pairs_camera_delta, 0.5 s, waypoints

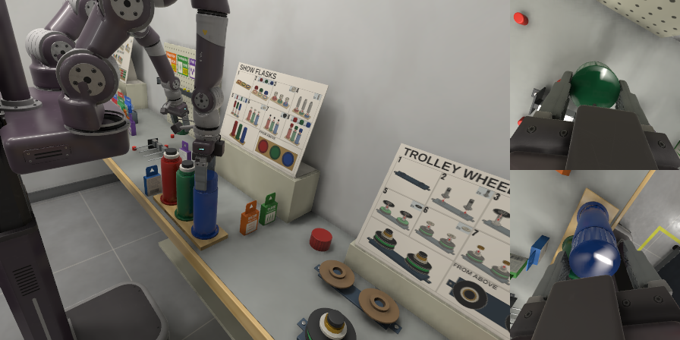R -139 23 782, -10 89 44, -12 43 -89, 78. L -355 -210 1353, 5 75 66, 83 33 -44, 63. Base. Camera 598, 10 -88 -46

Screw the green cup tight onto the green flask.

R: position x=+15 y=-10 z=-9 rotation rx=+1.6 ry=-26.5 rz=-16.2 | L: position x=+36 y=+17 z=-123 rotation rx=-1.7 ry=+10.5 rz=+5.6 grip=-10 | base forward=+0 left=+0 turn_left=+0.0
